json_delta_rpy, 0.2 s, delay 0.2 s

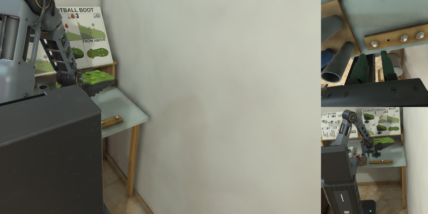R 275 -237 102, -1 0 -100, -6 -100 0, 28. Base. Camera -442 12 689, 57 -60 -57, -65 -75 14

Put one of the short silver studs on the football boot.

{"arm": {"position": {"x": 0.3, "y": 0.0, "z": -1.3}}}
